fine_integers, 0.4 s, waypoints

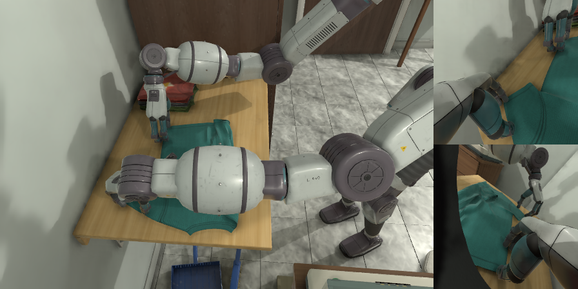R 809 -273 801, 0 -1 -100, 40 92 -1, 48, tips 21 24 153, 30 92 154, 6 93 154. L 954 -7 801, 1 -1 -100, -64 77 -1, 51, tips 21 -22 153, 30 -94 154, 6 -94 154. Base. Camera 827 501 1491, -17 -67 -72, -94 32 -7
80929,-27254,80106,6348,30762,-143,4816,2076,2395,15308,2983,9205,15419,618,9297,15423,95419,-685,80109,-10663,29522,-130,5150,2100,-2232,15299,2973,-9412,15439,554,-9432,15440,0,0,0

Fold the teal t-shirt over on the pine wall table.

80123,-27177,79631,6888,30676,-18,717,2320,5035,14728,2983,7400,15162,619,8109,15268,95155,-290,79673,-10665,29526,-163,618,2352,-5100,14668,2972,-7345,15056,555,-8114,15161,-20,17,5
